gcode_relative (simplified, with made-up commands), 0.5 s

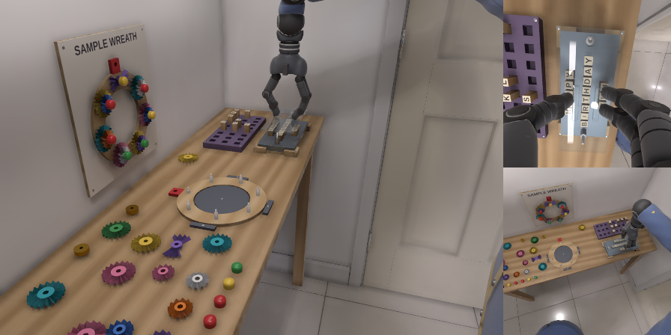R 789 -487 93, 0 0 -100, -95 -30 0, 39, tips 0 -32 176, 15 30 178, -15 30 178. Base. Camera 218 540 478, 51 -74 -45, -83 -56 0

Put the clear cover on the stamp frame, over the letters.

G91 G1 X-0.2 Y-0.6 Z-8.7 A0.0 B0.0 C0.0 S24.4
